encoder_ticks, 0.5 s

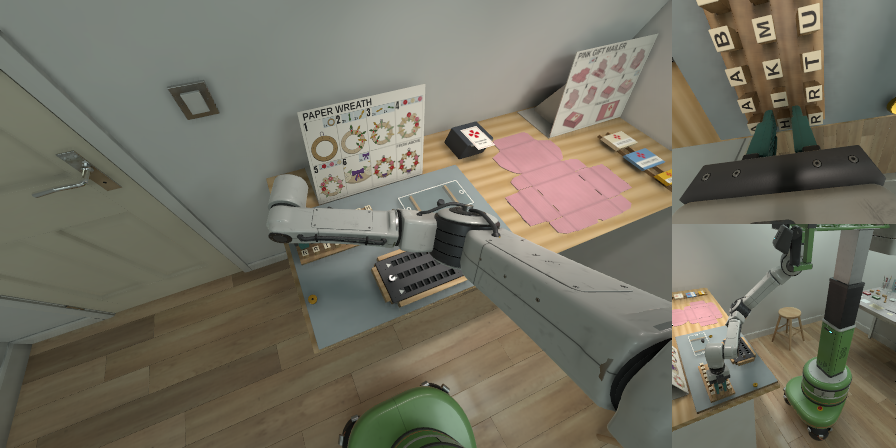R joints 28 48 -94 92 47 -88 -24, 806 169 56, 0 0 -100, -100 0 0, 24. Torso joints 586. Base. Head -20 61. Camera 504 173 669, 46 -17 -87, -34 -94 0
2364,2589,980,3091,2586,1042,1776,24,586,0,0,2048,1819,2741

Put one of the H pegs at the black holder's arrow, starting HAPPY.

2366,2593,985,3105,2590,1030,1780,10,586,0,0,2048,1821,2741
